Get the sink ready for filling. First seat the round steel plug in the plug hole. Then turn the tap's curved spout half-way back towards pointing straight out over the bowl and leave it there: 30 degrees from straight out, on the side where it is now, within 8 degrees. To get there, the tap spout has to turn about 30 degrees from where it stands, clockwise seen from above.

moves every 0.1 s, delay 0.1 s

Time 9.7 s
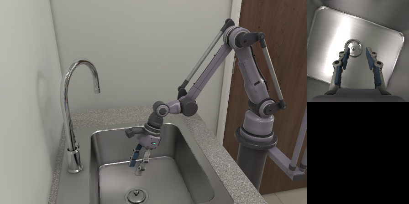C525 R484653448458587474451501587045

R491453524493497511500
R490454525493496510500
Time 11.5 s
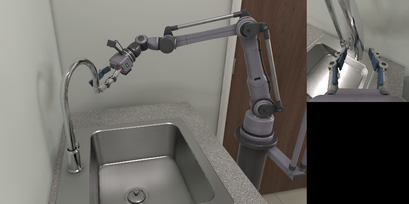C525 R450587474433550446437500578060

hold
R500500500500500500460
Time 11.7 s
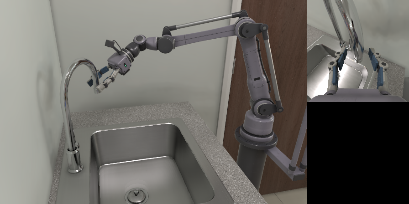C525 R449587474433550446438500578060

R500500500500500500460
R500500500500500500460
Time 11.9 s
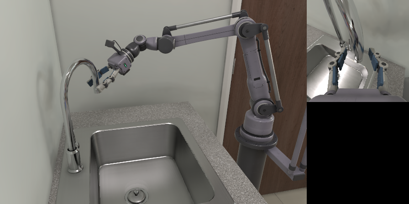C525 R449587474432550446438500578038

R501500500500500500462
hold
